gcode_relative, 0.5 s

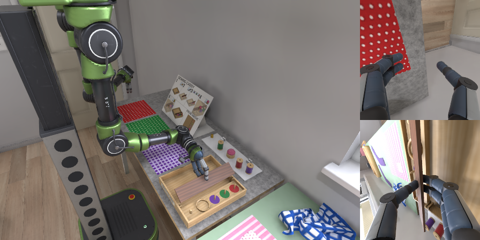R 387 -417 97, 1 -72 -70, -1 70 -72, 0, tips 0 -10 144, 12 8 146, -12 7 146. L 375 597 138, 8 37 -93, 21 90 38, 69, tips 0 44 146, 12 -43 146, -12 -43 146. Base. Camera -36 -910 837, 42 72 -56, 86 -50 0

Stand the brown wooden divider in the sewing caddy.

T1 G91 G1 X-2.1 Y-13.2 Z9.9 A18.7 B0.6 C-0.1 S0.0
T2 G91 G1 X-0.1 Y-0.3 Z0.2 A0.0 B0.0 C0.0 S69.7
